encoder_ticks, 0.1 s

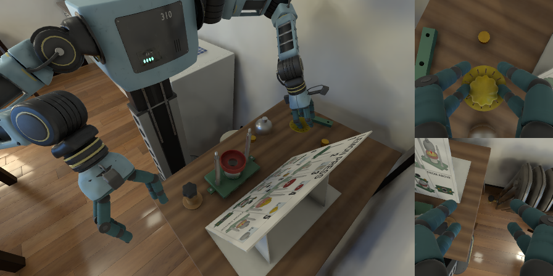R joints 12 76 -10 136 -116 77 -53, 444 -276 260, 49 10 -86, 20 -98 0, 69, tips 19 -43 131, 19 42 131, -19 43 131, -19 -42 131. L joints 70 78 -99 119 -139 61 -7, 458 361 106, 43 19 -88, 41 -91 0, 34, tips 18 25 131, 19 -25 131, -19 -27 131, -19 27 131. Torso joints 771. Base. Camera 655 -251 620, -56 40 -73, 64 76 -7
2182,2915,1934,3596,727,2921,1443,69,19,-43,131,19,42,131,-19,43,131,-19,-42,131,2845,2932,919,3405,465,2738,1971,34,18,25,131,19,-25,131,-19,-27,131,-19,27,131,771,0,0,2048

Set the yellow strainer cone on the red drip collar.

2185,2915,1934,3596,729,2923,1443,69,19,-43,131,19,43,131,-19,43,131,-19,-43,131,2945,2902,896,3502,508,2849,2004,34,18,25,131,19,-25,131,-19,-17,129,-19,16,129,770,0,0,2048
